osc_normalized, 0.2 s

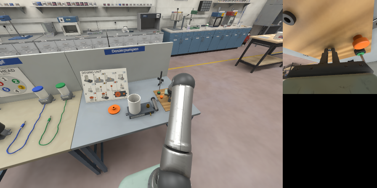R 658 -374 875, 46 -28 -84, 52 85 0, 12. Base. Head -17 41. Camera 13 125 1570, 72 -22 -66, -30 -96 0

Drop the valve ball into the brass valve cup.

[-0.007, 0.034, 0.111, 0.000, 0.000, 0.014, 1.00, 0.000, 0.000, 0.000, 0.000, 0.000]
